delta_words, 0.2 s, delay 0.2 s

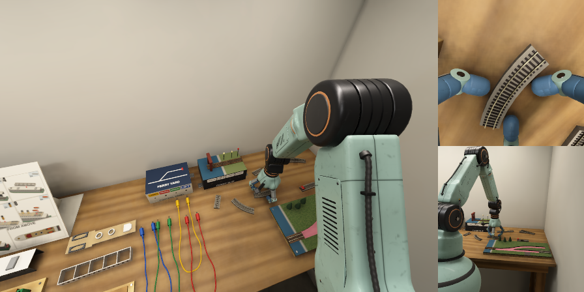R 208 679 421, 0 100 1, -29 0 96, 48, tips 0 -32 133, 28 16 132, -28 16 133. Base. Camera 682, 0 68 73, 100 0 0

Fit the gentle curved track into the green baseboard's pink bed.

R right 0 tipaway 0 close 23t500509500i489494500m512493500 B500500500
